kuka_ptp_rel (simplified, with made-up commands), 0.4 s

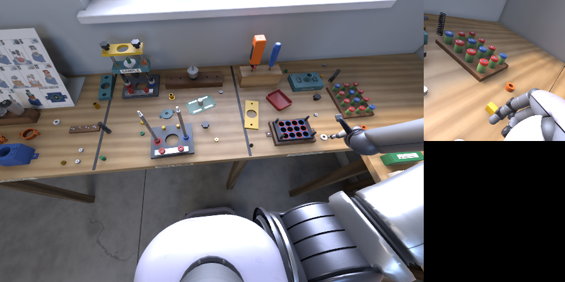R joints 155 49 -42 112 3 26 16, 375 -517 59, 39 10 -91, 26 -97 0, 26, tips 13 13 104, 13 65 105, 5 37 63, -8 34 55. Torso joints 813. Base. Head -6 63. Camera 113 -9 616, 45 -4 -89, -10 -99 0

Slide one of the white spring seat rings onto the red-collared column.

PTP_REL {A1 -9.16, A2 4.19, A3 8.31, A4 -3.47, A5 1.94, A6 3.68, A7 -1.69}
GRIP(25.9)
